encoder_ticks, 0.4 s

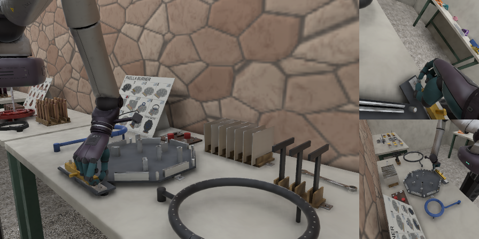R joints 61 77 26 112 77 -63 3, 255 -268 853, 0 0 -100, -67 -75 0, 3, tips 17 34 106, 19 59 108, 7 45 65, -10 42 57, -22 42 52. Torso joints 883. Base. Camera 157 -1024 1189, 41 89 -22, 91 -42 -2
2743,2929,2345,3323,2924,1326,2078,3,17,34,106,19,59,108,7,45,65,-10,42,57,-22,42,52,883,0,0,2048

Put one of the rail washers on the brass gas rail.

2740,2939,2340,3315,2920,1328,2080,1,17,37,104,19,55,106,7,45,65,-10,42,57,-21,42,52,883,0,0,2048
